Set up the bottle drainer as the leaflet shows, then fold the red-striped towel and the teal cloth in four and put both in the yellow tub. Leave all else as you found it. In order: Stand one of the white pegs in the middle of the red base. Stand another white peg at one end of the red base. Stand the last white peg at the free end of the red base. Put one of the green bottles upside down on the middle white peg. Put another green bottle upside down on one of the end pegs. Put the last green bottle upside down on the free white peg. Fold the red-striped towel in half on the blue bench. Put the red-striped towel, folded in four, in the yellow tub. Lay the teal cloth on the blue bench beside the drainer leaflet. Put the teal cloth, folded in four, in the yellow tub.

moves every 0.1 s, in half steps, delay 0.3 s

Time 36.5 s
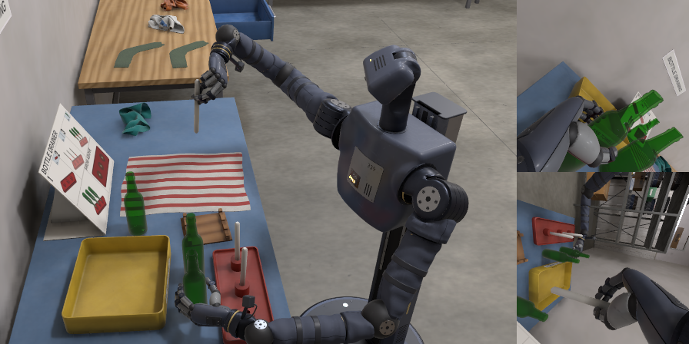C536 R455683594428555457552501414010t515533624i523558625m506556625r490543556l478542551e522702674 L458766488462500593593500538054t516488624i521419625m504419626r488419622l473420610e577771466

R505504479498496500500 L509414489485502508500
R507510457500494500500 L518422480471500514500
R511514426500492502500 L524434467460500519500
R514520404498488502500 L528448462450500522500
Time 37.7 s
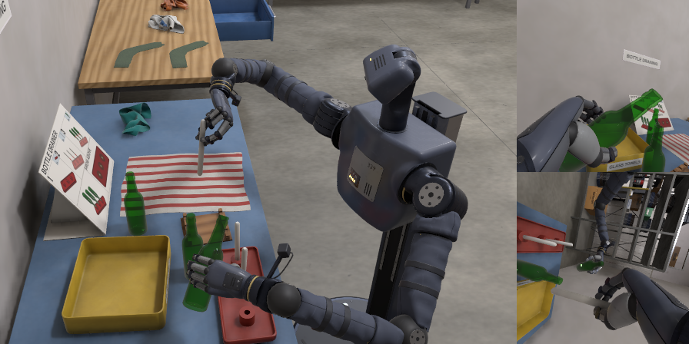C536 R462693549437552442568500426009t515533624i523558625m506556624r490543556l478542551e504695662 L470729471453552572583553515054t516488624i521419625m504419626r487419622l473420610e584752439

R529542390498494500500e449480426 L532456466449500524500
R533548395e454480423 L532456466447500525500
R538558401500504500500 L532458468446500523500
R541566408500510498500 L532458468448500522500
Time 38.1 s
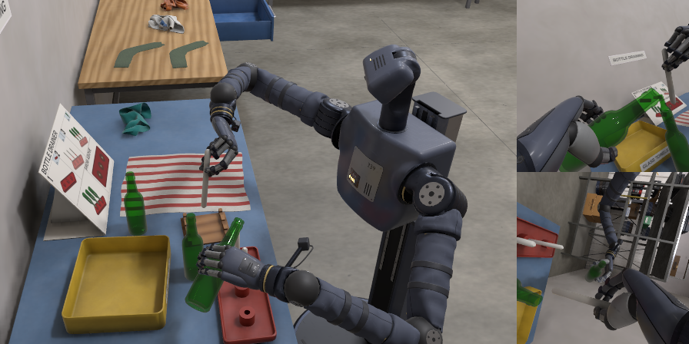C536 R467700524442551437573500432009t515533624i523558625m506556624r490543556l478542551e490692647 L477720463442566547572569491054t516488624i521419625m504419626r487419622l473420610e589746433

R543570422502514498500 L531462470452502522500
R542570434502516498500e465550416 L527468473456502520500t499475496m500507498r500504499
R543574438501520496500e467580413 L527466473456500522500
R547582438501526496500 L529464470452500522500
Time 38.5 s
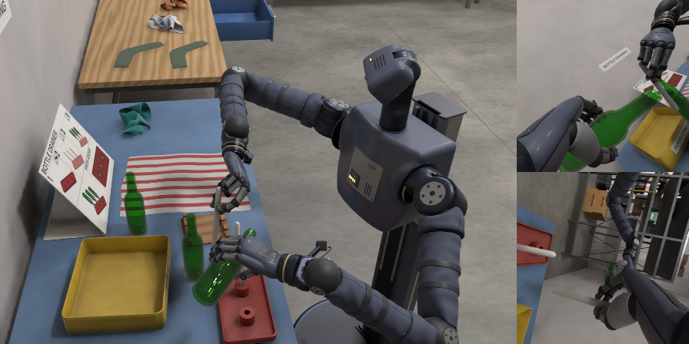C536 R476714503440552440570500429009t515533624i523558625m506556624r490543556l478542551e481687629 L483711455430569519559571462054t516488624i521419625m504419626r488419622l473420610e595739428

R551584437501528496500 L532462468449500524500
R551582439501528496500 L534462466449500524500
R544570448501524496500 L532464466449500524500
R532552464502518498500 L530464466447500525500
